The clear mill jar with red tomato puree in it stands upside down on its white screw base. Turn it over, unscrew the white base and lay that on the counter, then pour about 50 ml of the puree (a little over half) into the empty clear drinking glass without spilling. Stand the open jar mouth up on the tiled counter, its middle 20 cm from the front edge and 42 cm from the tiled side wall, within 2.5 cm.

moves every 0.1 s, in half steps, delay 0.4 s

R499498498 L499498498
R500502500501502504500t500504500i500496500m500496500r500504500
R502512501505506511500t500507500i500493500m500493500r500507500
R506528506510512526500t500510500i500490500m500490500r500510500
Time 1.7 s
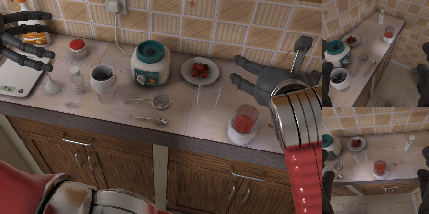C552 R553611355518554582597504476126t518426647i518574647m482574647r482426647e561647264 L432619390590537523526496403126t518574647i518426647m482426647r482574647e341668363

R509546510516518539500t500510500i500490500m500490500r500510500
R510558512520522550500t500504501i500494501m500494501r500506501
R508564512523522554500t500516502i500474502m500474502r500526502
R510566514521522556500t500496499i500500499m500500499r500500499
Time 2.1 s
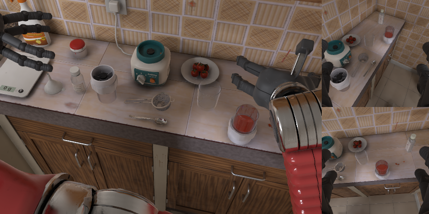C552 R554613355518553583596509474121t518431647i518568647m482568647r482432647e560649264 L432619390590537523526496403126t518574647i518426647m482426647r482574647e341668363

R510564512519522557500t500498498i500502498m500502498r500498498
R510564512519520557500t500496499i500505499m500505499r500495499
R510564512520520559500t500502499i500504499m500504499r500496499
R511564509518518559500t500502500
